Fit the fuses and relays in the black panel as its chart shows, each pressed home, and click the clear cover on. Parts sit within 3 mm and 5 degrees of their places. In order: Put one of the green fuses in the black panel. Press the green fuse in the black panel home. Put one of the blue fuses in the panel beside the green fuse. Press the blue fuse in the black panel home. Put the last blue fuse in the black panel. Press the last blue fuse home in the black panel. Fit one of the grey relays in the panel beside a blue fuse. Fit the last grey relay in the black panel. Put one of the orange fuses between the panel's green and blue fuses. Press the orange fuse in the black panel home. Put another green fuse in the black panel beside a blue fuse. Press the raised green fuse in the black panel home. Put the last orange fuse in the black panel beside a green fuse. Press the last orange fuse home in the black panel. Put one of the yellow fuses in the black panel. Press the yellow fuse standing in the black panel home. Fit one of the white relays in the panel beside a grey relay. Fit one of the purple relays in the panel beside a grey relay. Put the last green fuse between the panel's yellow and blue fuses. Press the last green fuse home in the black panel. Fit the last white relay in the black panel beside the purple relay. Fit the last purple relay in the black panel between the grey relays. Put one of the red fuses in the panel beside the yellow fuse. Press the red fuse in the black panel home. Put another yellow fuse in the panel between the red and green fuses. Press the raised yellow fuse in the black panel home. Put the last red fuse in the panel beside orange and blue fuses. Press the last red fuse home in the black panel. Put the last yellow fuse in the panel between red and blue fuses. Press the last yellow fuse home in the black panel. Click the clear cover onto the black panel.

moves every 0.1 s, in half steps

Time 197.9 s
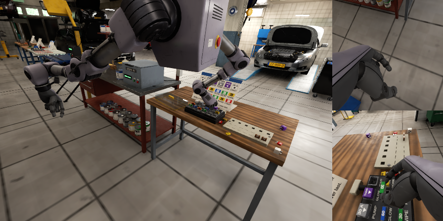C527 R596627531539575554561523424012t514529624i522567625m505545562r488543555l472540551e609534490 L358603429523582447511444418024t515480624i523427625m505456574r489460566l473462559e420535405

hold
hold
hold
hold
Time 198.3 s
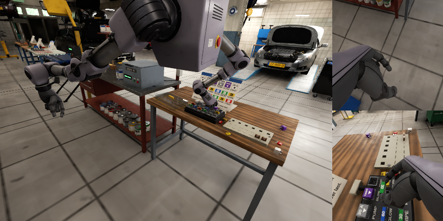C527 R596627531539575554561523424012t514529624i522567625m505545562r488543555l472540551e609534490 L358603428523582447511444418024t515480624i523427625m505456574r489460566l473462559e420535405

R500530500500502500500
R500558500498504502500
R497552494t503513496i499488496
R498528498t503516495i499485495
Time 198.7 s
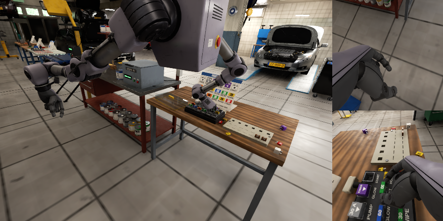C527 R596636531539576552560522423012t514529624i522567625m505545562r488543555l472540551e605543484 L358603428523582447512444418024t515480624i523427625m505456574r489460566l473462559e420535405

R500512502t503514496i499487496
R502506502t502511497i499490497
R500504500
Ri499489497
